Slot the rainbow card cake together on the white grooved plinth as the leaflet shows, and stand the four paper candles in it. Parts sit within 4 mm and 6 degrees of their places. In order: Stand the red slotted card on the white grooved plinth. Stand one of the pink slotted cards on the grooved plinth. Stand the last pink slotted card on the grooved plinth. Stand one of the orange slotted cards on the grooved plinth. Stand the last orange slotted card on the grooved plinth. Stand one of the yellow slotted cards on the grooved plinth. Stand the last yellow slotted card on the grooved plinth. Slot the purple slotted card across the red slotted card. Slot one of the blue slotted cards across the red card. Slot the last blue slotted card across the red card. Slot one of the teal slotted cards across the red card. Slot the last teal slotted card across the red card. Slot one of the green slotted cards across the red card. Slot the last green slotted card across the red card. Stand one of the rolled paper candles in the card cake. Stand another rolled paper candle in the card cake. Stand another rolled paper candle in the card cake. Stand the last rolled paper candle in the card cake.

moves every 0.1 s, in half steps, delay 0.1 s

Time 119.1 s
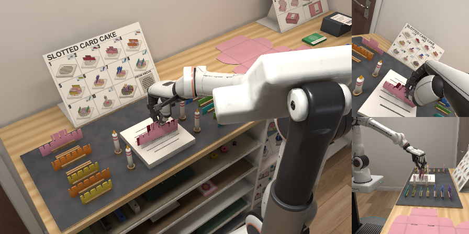C541 R479697472489599508445487582000t521558676i533576677m507575677r486560579l469559572e554598359

hold
hold
Rt502527489i497486494r499501500
hold
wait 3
R500500500
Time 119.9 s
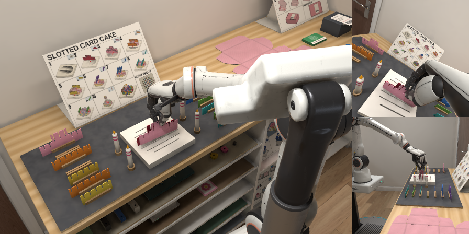C541 R479697472489599508445487582000t521558676i533575677m507575677r485561580l469559572e554598359

hold
R499500498
hold
hold
R502500499
R502502499502498499500
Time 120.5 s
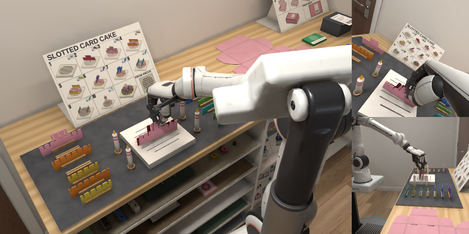C541 R478697472489599508445487582000t521558676i533575677m507575677r485561580l469559572e554598359

R501504498502496499500
R501504496502494499500
R501504498502494499500
R501502498502496499500
R502504499
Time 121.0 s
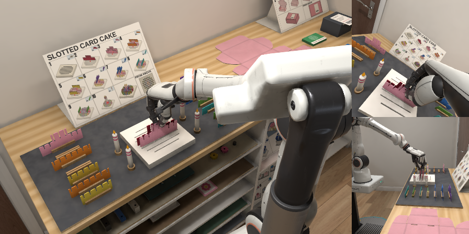C541 R478698471490599509441486580000t521558676i533575677m507575677r485561580l469559572e554598359

R502504499
R504504501
R505502503499500502500
R505502503
R504500501502500499500
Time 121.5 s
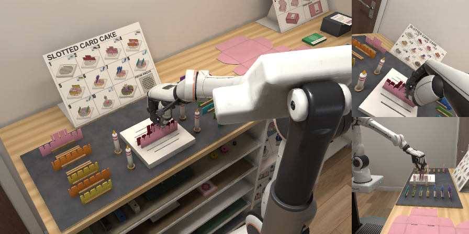C541 R479700471489599509441486579000t521558676i533575677m507575677r485561580l469559572e554598359

R501500498503500497500
R497502497503500497500
R497502497501500498500
R497502497501500498500
hold
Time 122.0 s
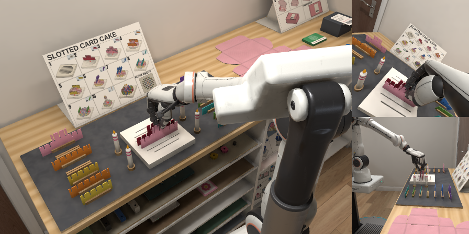C541 R479700471491599511441486579000t521558676i533575677m507575677r485561580l469559572e554598359

hold
hold
R502500499t501514495i498493497m500492496
Rt499500500i500499500m500499500
Rt500499500i500501500m500501500
R502500499t500499500i500502500m500502500
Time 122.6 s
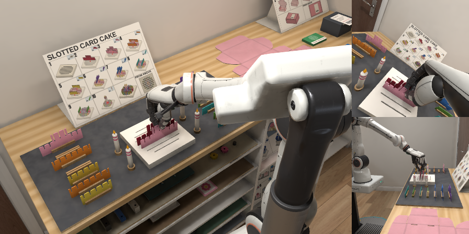C541 R478701471492599511440486579000t520557676i533576677m508575678r485561580l469559572e554598359

R503498497t500499500i500502500m500502500
R503496495t500498500i500503500m500503500
R503486495t501493500i500507500m500507500r500500504l501498504
R501478498m501507500r500499506
R492466500t501495500r501495507l501497508
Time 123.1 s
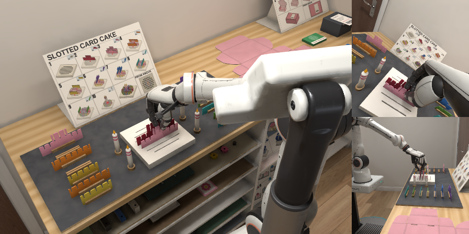C541 R479700470491599511441486579006t520553676i533580677m508580678r485560580l469559573e555598358

R477460500r500498508l500499505
R446460500r500501505
R417466500r500501505l501500502
R401474502498502499500l501500502
R399480503l501500502
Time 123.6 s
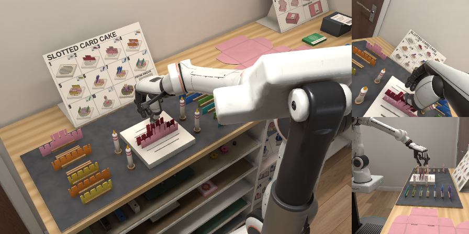C541 R467690470492599511441486579015t521548676i533585677m509585678r486559591l469556580e553598360

R395486502r500499502l500500503
R394490500501500502500
R398494499501502502500
R396496499501502502500l501499501
R397500501
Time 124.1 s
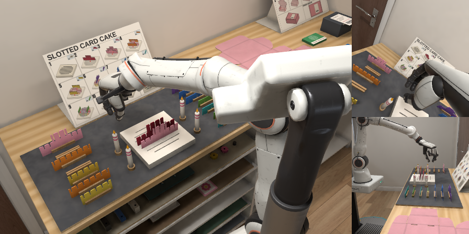C541 R439687471493599510442488581015t521548676i533585677m509585678r486557594l469556584e540600373

R395502502499500502500
R397506501
R399508501501502502500
R401516500
R403522502
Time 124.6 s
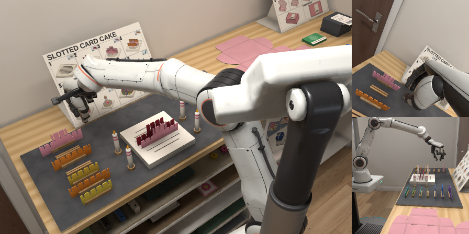C541 R410689471494599508443490582015t521548676i533585677m509585678r486557594l470555585e520608384

R413534501501500502500
R432542502
R461538500
R487526499501500504500
R500510500
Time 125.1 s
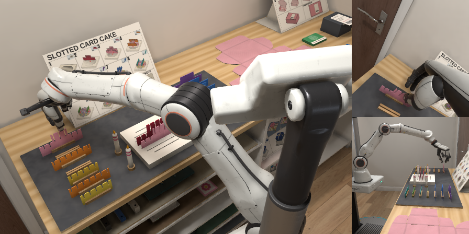C541 R389697471495600508444491582015t521548676i533585677m509585678r486557594l470555585e503620390

R502506499
hold
hold
hold
hold
hold
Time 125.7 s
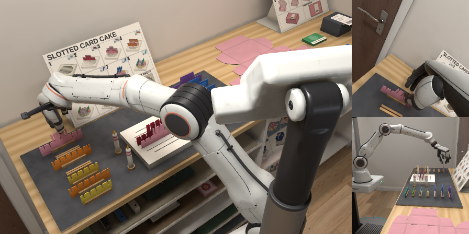C541 R388700471493599508444490582015t521548676i533585677m509585678r486557594l470555585e503620390

hold
hold
R504496501
hold
R504496499
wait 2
R501508498t500502500i500499500m500497500
R501518498t500504500i500497500m500495500
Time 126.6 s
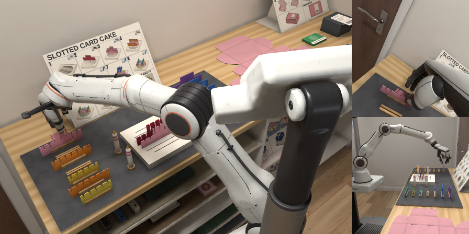C541 R388700471493599508444489582015t521548676i533585677m509585678r486557594l470555585e503620390

R501524498
R502520499t500504500i500497500m500495500
R502512499t500503500i500497500m500495500
Rt500503500i500497500m500495500
Rt500503501i500497501m500495500
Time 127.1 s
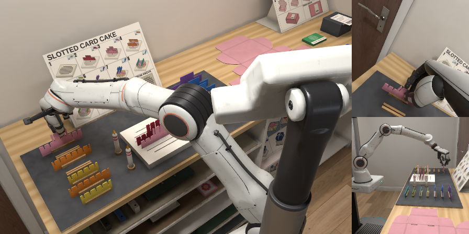C541 R388706471493599508444490582004t522554676i533580678m509577678r486557594l470555585e502621391

Rt500504500i500496500
Rt500499500i500495500m500500499
R502496499t500507498i500497499m500496498r500500499
R502486499t501518494i499494497m500491495r500501496l500501497
R504470501t503529489i497490495m499486493r500500496l501500496
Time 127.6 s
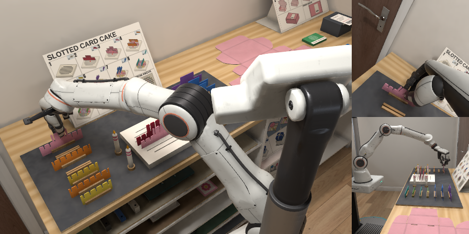C541 R388705471494599508444490582000t522555677i533575678m509575678r486557594l470555585e502621391

R511454501t503531487i497487494m498484491r500500496l501501496
R523446502t503529488r500500496l501501496
R551444505m499485492r500500496
R579448507r500501496l501501497
R594456510498500501500r500501496l500501497
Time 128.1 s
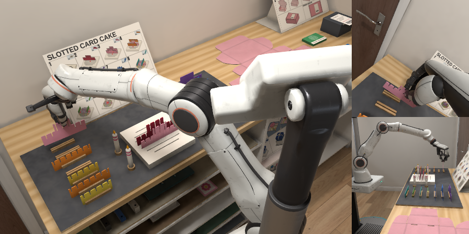C541 R396693472493599509444489582000t521558676i533575677m508574678r486557587l470557578e508616389

R598462509
R602468509r499501496l500501497
R605472511498500499500
R606478510r499501497l500501497
R606480510
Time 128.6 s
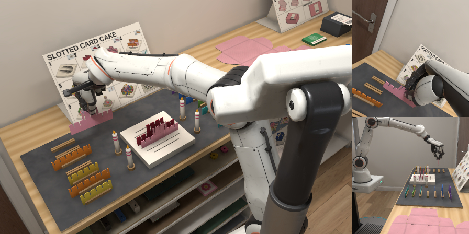C541 R422684475492599508444489582000t522558676i533575677m509574678r486558582l470558574e527605382

R608484510498500499500r500502498
R609490512
R609498512498498499500
R609504512
R606516510498500499500
